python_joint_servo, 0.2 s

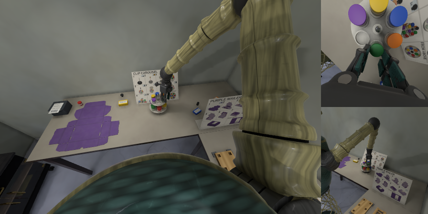R joints 128 16 20 105 -48 -36 -2, 732 -174 162, 0 0 -100, 69 -72 0, 33. Torso joints 716. Base. Camera 126 -15 781, 64 -13 -76, -19 -98 0
arm.servo_j([2.232, 0.287, 0.356, 1.827, -0.833, -0.634, -0.032])
arm.gripper.move(0.033)
torso.move(0.716)
base.move(0.000, 0.000, 0.000)

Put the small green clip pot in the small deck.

arm.servo_j([2.232, 0.286, 0.356, 1.828, -0.833, -0.633, -0.031])
arm.gripper.move(0.048)
